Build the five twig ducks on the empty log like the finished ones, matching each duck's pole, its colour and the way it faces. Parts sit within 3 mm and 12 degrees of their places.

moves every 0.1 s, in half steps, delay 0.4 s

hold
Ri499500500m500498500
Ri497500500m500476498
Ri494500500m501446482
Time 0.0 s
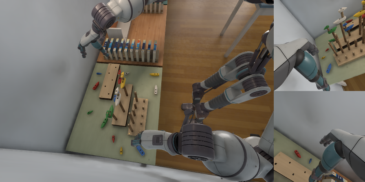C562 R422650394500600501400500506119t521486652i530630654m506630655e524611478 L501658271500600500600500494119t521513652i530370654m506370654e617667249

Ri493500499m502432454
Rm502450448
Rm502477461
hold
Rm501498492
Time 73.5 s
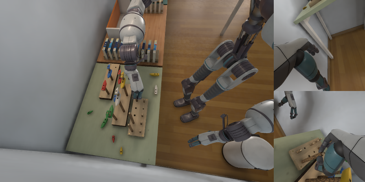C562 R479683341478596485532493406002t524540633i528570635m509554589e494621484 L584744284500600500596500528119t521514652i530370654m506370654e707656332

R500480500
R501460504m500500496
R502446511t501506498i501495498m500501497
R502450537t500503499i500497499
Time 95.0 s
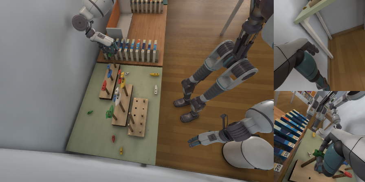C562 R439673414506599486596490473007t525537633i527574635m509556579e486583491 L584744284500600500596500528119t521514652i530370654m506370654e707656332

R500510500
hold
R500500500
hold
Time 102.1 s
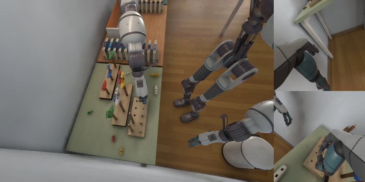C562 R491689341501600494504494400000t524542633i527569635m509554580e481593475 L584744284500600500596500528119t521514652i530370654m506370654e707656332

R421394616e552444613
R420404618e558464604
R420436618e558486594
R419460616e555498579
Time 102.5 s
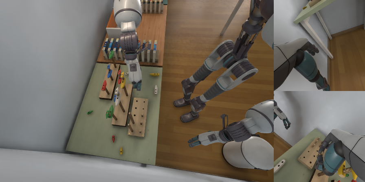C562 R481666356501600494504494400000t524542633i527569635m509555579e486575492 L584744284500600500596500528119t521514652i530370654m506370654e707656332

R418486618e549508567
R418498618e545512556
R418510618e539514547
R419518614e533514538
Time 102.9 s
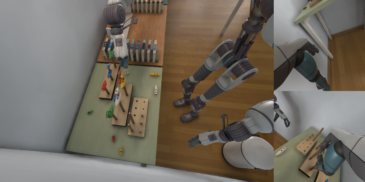C562 R467652377501600493504493400000t524542633i527569635m509555579e495571508 L584744284500600500596500527119t521514652i530370654m506370654e707656332

R429544604502502500500e523522525
R439554587e517524516
R457548560e507518506
R477534532e502510500
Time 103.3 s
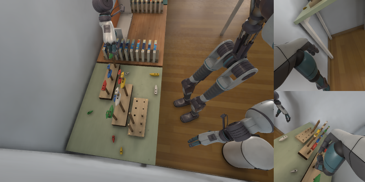C562 R450652401501600493504493400000t524542633i527569635m509555579e505573520 L584744284500600500596500527119t521514652i530370654m506370654e707656332

R492516511
R498502502
R502500500500500500500
hold
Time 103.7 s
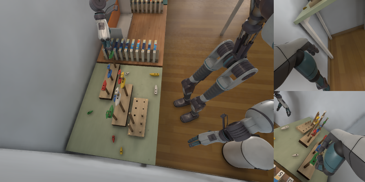C562 R439662418502600494503494400000t524542633i527569635m509555579e508578524 L584744284501600500596499528119t521514652i530370654m506370654e707656332

hold
R500502500
R500506500500502500500
R500510498500506502500
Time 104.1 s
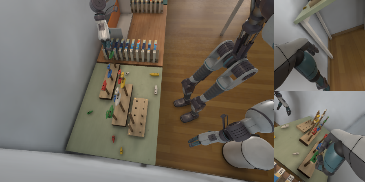C562 R439662418501600494503494400000t524542633i527569635m509555579e508578524 L584744284500600500596500528119t521514652i530370654m506370654e707656332

R502512500500508502500
R502512500500508502500
R502512500
R500512500
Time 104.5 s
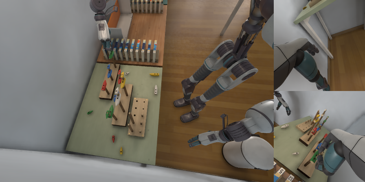C562 R439663418501600494502494400000t524542633i527569635m509555579e509578524 L584744284500600500596500528119t521514652i530370654m506370654e707656332

R500512500
R500512500
R500512500
R500512500
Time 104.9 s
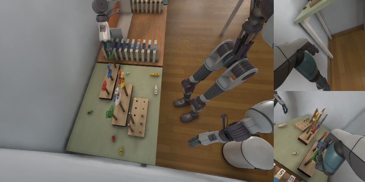C562 R439666418500600493498493400000t524542633i527569635m509555579e510579525 L584744284500600500596500528119t521514652i530370654m506370654e707656332

hold
hold
hold
Rt501504499m500501500
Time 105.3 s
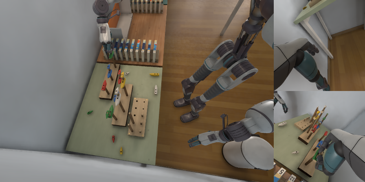C562 R439668418500600493498493400000t524542633i527569635m509555579e509580525 L584744284500600500596500528119t521514652i530370654m506370654e707656332

R500498500t500501499i500498499
Rt500499500i500501500m500499500
Rm500499500
R500502500t500499500i500501500
R500500500i500501500
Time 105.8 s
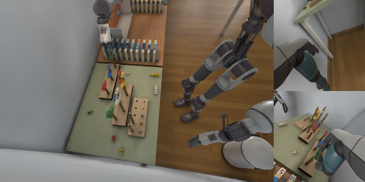C562 R439669418500600493498493400000t524542633i527570635m509556579e509580525 L584744284500600500596500528119t521514652i530370654m506370654e707656332

R500490500t500497500i500503500
R499474496500502500500t500493500i499509499m500500503
R493454482500506500500t500491500i498512500m500500507e495476497
R483444462502512500500t500491500i498512500m500499510
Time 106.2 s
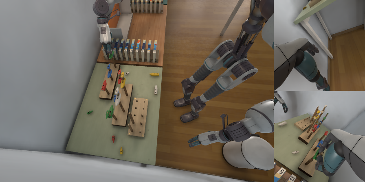C562 R439669418500600493498493400002t524540633i527571635m509555579e509580525 L584744284500600500596500528119t521514652i530370654m506370654e707656332

R470452428502520500500t500490500i498511500m500499509
R458472399502528500500t500491503i499509500m500500507
R449494381500534500500t500494501e433476421
R444514374500538500500t500498500e428472405
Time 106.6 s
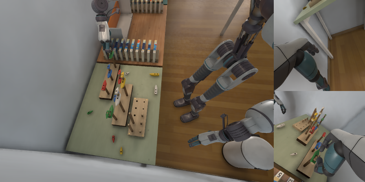C562 R438662416499600493495493400014t524533633i526581635m509554584e509578525 L584744284500600500596500527119t521514652i530370654m506370654e707656332

R445542372502540500500
R445566370502540502500
R445590370502538502500
R445602370500538502500
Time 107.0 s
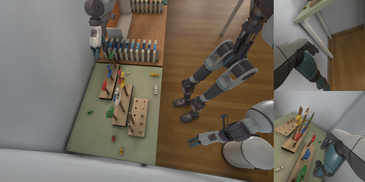C562 R428659392499600495471495404028t524524634i525591635m509554592e495572509 L584744284501600500596499528119t521514652i530370654m506370654e707656332

R445610372500538502500
R445610372499540504500e465574346
R443610372501540504500e480588341
R444608374501538504500e495598336
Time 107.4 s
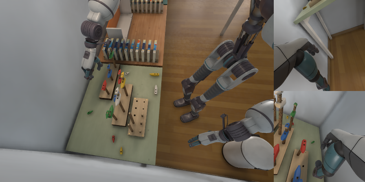C562 R418672370499600497449497414028t524524633i525592635m509554592e484572488 L584744284501600500596499528119t521514652i530370654m506370654e707656332

R454602388501534504500e509598347
R461586410501528504500e519582367
R475556444499518504500
R487534473499510504500
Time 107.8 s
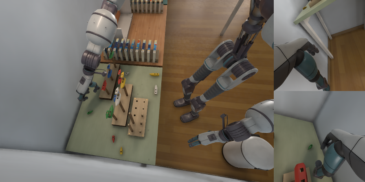C562 R406694343499600498428498431028t524524633i525592635m509554592e476586456 L584744284501600500596499528119t521514652i530370654m506370654e707656332

hold
R498506500
hold
hold
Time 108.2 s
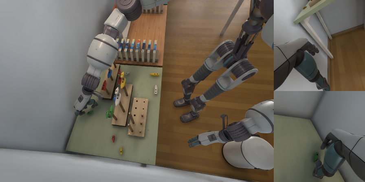C562 R399709327498600498417497444028t524524633i525592635m509554592e479603428 L583744283501600500596499527119t521514652i530370654m506370654e707656332

hold
hold
R500510502
R500522502
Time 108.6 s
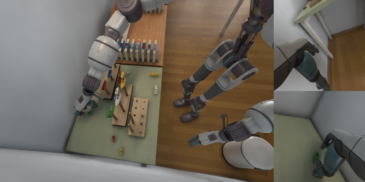C562 R399710327497600498417496445028t524524633i525592635m509554592e479604427 L584744284500600500596500528119t521514652i530370654m506370654e707656332

R500532500
R498530500
R500522498
R500516500
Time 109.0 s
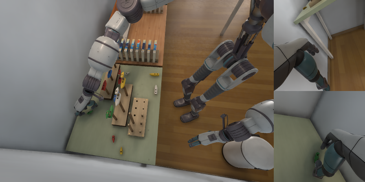C562 R399711327497600498417496444028t524524633i525592635m509554592e479604427 L584744284500600500596500527119t521514652i530370654m506370654e707656332

hold
hold
hold
hold
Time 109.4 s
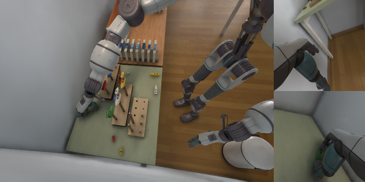C562 R399717327497600498417496444028t524524633i525592635m509554592e481609424 L584744284500600500596500528119t521514652i530370654m506370654e707656332

Rt500503500i500497500
Rt500504500i500495500
hold
Rt500504500i500495500
Rt500504500i500495500
Ri500495500
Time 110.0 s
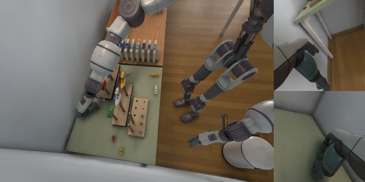C562 R399717327497600498417496444028t524524633i525591635m509554592e481609424 L584744284500600500596500528119t521514652i530370654m506370654e707656332

Rt500499500i500499500
Rt501501499i501498499m500500499
Rt501504498i501496498m500499496
hold
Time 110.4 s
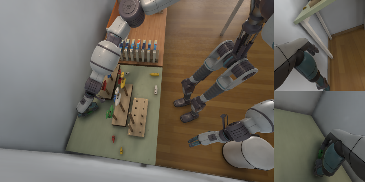C562 R399717327497600498417496445020t524529634i525585635m509554592e481609424 L584744284500600500596500528119t521514652i530370654m506370654e707656332

Rt500506498i500494498m500500496
Rm500500496
Rm500500496
Rm500500496
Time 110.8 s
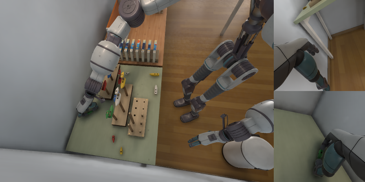C562 R399717327497600498417496445020t524529633i526584635m509554591e481609424 L584744284500600500596500527119t521514652i530370654m506370654e707656332

hold
R500498502m500500496
R501492504
R507474518500496498500e488472530
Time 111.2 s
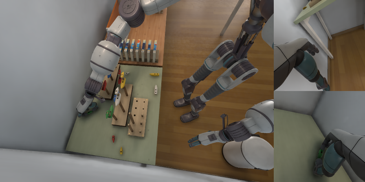C562 R399717327497600498417496444019t524530634i525584635m509554586e481609424 L584744284500600500596500528119t521514652i530370654m506370654e707656332

R516450540502490498500m500501498e478450567
R528424571502482498500e475428609
R543408599501476496500e479412641
R547394618501470494500m500501499
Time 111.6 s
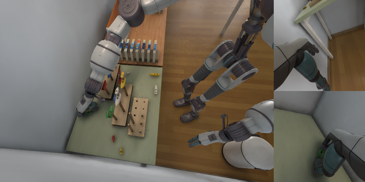C562 R399716327497600498417496444019t524530634i525584635m509554581e480607427 L584744284500600500596500528119t521514652i530370654m506370654e707656332

R554392624503468495500
R556394624503468495500e516406648
R556392624504468493500e528410641
R554392624504468493500e541424637
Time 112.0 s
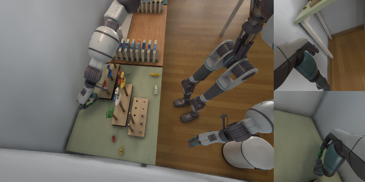C562 R406700343497600499425498434019t524530634i525584635m509555579e476590453 L583744283500600500596500527119t521514652i530370654m506370654e707656332

R554394624504468493500e552442633
R554406624503468495500e561462629
R554424626505466495500e565480620
R554448626505466495500e567496608
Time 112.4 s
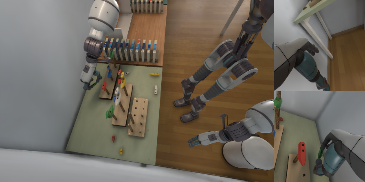C562 R415681365499600501439500420020t524530634i525584635m509555579e480576476 L584744284500600500596500527119t521514652i530370654m506370654e707656332

R554472624505468495500e567506598
R550490615503470495500e564510583
R544500601503474495500
R531496576503480496500
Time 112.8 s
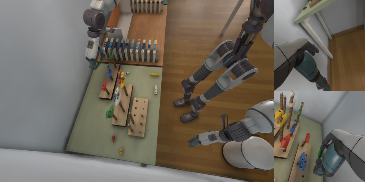C562 R426662391500600504459503409020t524530634i525584635m509555579e492567503 L584744284500600500596500527119t521514652i530370654m506370654e707656332

R521502545503488496500
R508502520503494496500
hold
hold
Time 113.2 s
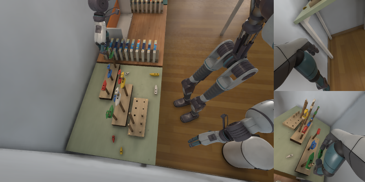C562 R437658416500600506480506402020t524530634i525584635m509555579e508569523 L583744284500600500596500527119t521514652i530370654m506370654e707656332

hold
hold
R502502502
R502508502500500498500
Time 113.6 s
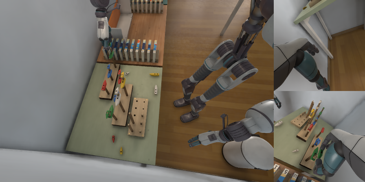C562 R439658420501600507484507402020t524530634i525584635m509555579e509570525 L584744284500600500596500528119t521514652i530370654m506370654e707656332

R502512502499500496500
R502512502
R500512502
R500512502
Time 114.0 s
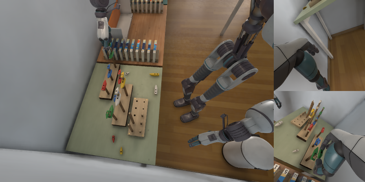C562 R439658420501600507484508402020t524530634i525584635m509555579e509570525 L584744284500600500596500528119t521514652i530370654m506370654e707656332

R500512500
R500512500
R500512500
hold
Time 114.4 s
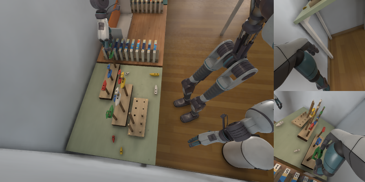C562 R440661421503600507484507401020t524530634i525584635m509555579e508571524 L584744284500600500596500528119t521514652i530370654m506370654e707656332

hold
R500500500
hold
Ri501495499
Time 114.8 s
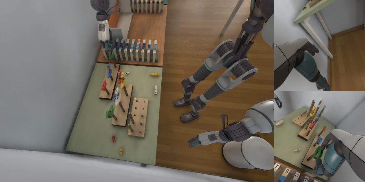C562 R440664421503600507484507401020t524530634i525584635m509555579e508572524 L584744284500600500596500528119t521514652i530370654m506370654e707656332

Rt500502499i500498500
R500498500t500499500i500501500
hold
Rt500499500
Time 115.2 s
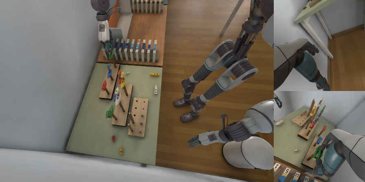C562 R440664421503600507484507401020t524530634i525584635m509555579e508572524 L584744284500600500596500527119t521514652i530370654m506370654e707656332

Rt500499500i500501500
Rt500497500i500503500
R500496500t500495500i499506500m500499503
R500490500m500500507
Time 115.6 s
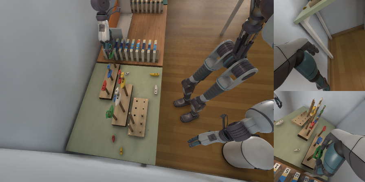C562 R440663421503600507484507401021t524529634i525586635m509555579e508572524 L584744284500600500596500528119t521514652i530370654m506370654e707656332

R500478500t500498499m500498509e502486502
R500470500m500499509
R500466500m500500507
R500472500
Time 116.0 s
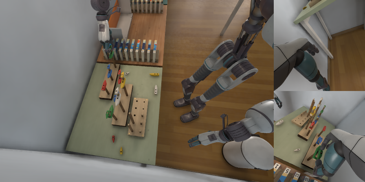C562 R440663421503600507484507401025t524526634i525588635m509555579e508572524 L584744284500600500596500528119t521514652i530370654m506370654e707656332

R500484500m499501503
R500494500
hold
hold
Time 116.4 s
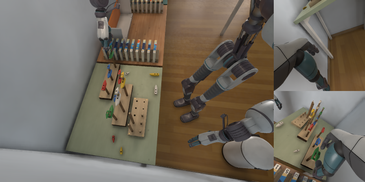C562 R440658421503600507484507402028t524524633i525592635m509554590e509569525 L584744284500600500596500528119t521514652i530370654m506370654e707656332

hold
R504498493500502500500t500502500i500497500
R508496481500508500500t500504500i501495500
R520490455498518500500t500505500
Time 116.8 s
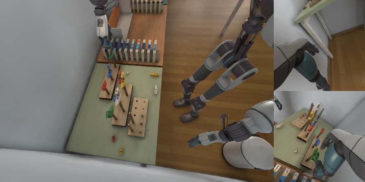C562 R440656421503600507484507402028t524524633i525592635m508555593e509569525 L584744284500600500596500528119t521514652i530370654m506370654e707656332

R534482427498528502500t500505500i500496500e488478487
R546478407498534502500i500498500e482470480
R547476402495536503500t500498500i500499500e477470473
R550476398495538503500t500500499i500497499m501500499e472492468
R550476398496538501500t500499500i500499500m501500500e469526465
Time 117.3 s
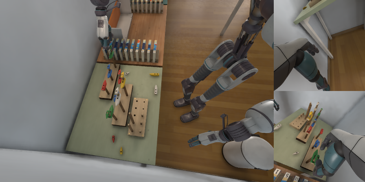C562 R441655417504600506478507403023t524527633i525587635m508555593e509568525 L584744284500600500596500527119t521514652i530370654m506370654e707656332

R550478396496540501500e462556457
R551476390495544503500t500502500i500498500m500500499e452552437
R555478381497546505500t500501500i500501500m499500500e439532412
R559478375497546505500t500501500e430518385
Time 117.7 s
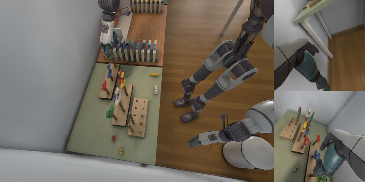C562 R452649394503600503452504413020t524529633i525585635m508555593e502565517 L584744284500600500596500528119t521514652i530370654m506370654e707656332

R559488373497546505500t500501500m500500501e426516364
R561500376499548506500e428520344
R558504377499548506500e436522325
R558520379499546504500e449530314
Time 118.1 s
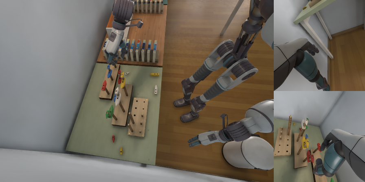C562 R463644371502600500427501431018t524530633i526584635m508555592e490573500 L583743284500600500596500528119t521514652i530370654m506370654e707656332

R557542381501544504500e465544307
R557568383503544507500e483560305
R554590389503542507500e502574313
R543608413501534504500e516582352
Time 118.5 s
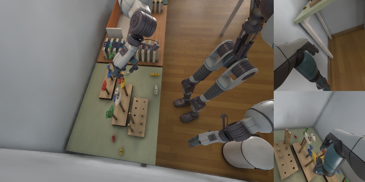C562 R473643348498600497410497456018t524531633i525585635m509555593e480576476 L583744284500600500596500528119t521514652i530370654m506370654e707656332

R529610441502522502500e521578398
R514608472502512502500e521566447
R506612493e519560475
R500610502e518554493
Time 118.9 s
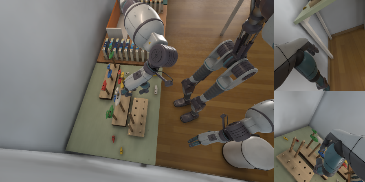C562 R484655324495600498401495485018t524531633i525585635m509555593e475588437 L584744284501600500596499528119t521514652i530370654m506370654e707656332

R498608502e517554497
R500594500e515548497
R500576500e513538497
R500548502e508524500
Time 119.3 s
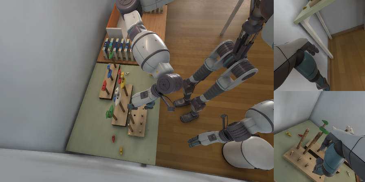C562 R488680316493600500400493496018t524531633i525585635m509555593e480605423 L583744284500600500596500527119t521514652i530370654m506370654e707656332

R500524502e506512501
hold
R500502500
hold
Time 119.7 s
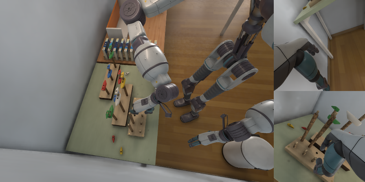C562 R488699316493600500400493496018t524531633i525585635m509555593e483613422 L584744284500600500596499528119t521514652i530370654m506370654e707656332

R500502500
R500502500t500502500i500498500
R500512502498500500500t500504500i500495500
R500524502
